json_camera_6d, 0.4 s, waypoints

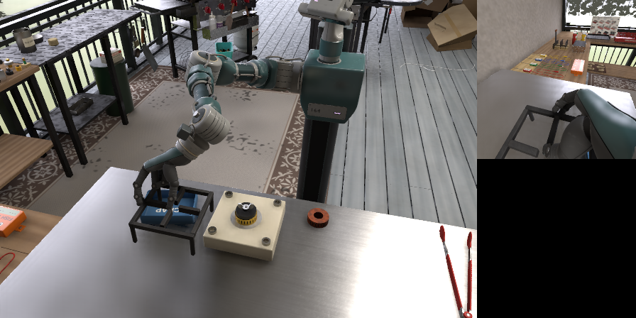R -195 101 828, -13 99 3, -96 -14 23, 55, tips 13 11 125, 23 80 125, 7 81 125, -10 42 56, -22 42 51. Base. Camera 736, -3 -80 -60
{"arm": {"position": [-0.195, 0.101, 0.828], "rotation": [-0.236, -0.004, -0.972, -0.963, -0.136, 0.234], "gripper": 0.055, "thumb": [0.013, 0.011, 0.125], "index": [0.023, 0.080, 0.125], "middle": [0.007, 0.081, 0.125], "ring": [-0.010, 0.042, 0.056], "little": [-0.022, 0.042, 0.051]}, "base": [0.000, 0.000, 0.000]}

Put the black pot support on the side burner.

{"arm": {"position": [-0.111, 0.056, 0.840], "rotation": [-0.255, -0.003, -0.967, -0.960, -0.122, 0.253], "gripper": 0.040, "thumb": [0.023, 0.052, 0.114], "index": [0.022, 0.059, 0.122], "middle": [0.005, 0.060, 0.120], "ring": [-0.010, 0.043, 0.056], "little": [-0.021, 0.041, 0.052]}, "base": [0.000, 0.000, 0.000]}
